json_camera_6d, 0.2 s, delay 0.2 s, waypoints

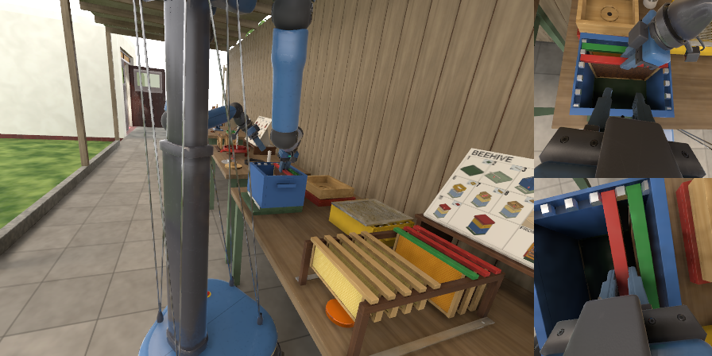R 87 -46 1328, -22 75 63, 94 -1 34, 19. L -27 -158 1270, 56 74 37, 21 30 -93, 36. Base. Camera 1227, 9 -95 -29
{"right": {"position": [0.087, -0.046, 1.328], "rotation": [-0.261, -0.666, 0.699, 0.941, -0.012, 0.339], "gripper": 0.019}, "left": {"position": [-0.027, -0.158, 1.270], "rotation": [0.802, -0.597, -0.010, 0.215, 0.304, -0.928], "gripper": 0.036}, "base": [0.000, 0.000, 0.000]}

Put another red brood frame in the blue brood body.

{"right": {"position": [0.088, -0.049, 1.327], "rotation": [-0.257, -0.664, 0.702, 0.942, -0.011, 0.334], "gripper": 0.029}, "left": {"position": [-0.028, -0.158, 1.270], "rotation": [0.802, -0.598, 0.001, 0.228, 0.305, -0.925], "gripper": 0.036}, "base": [0.000, 0.000, 0.001]}
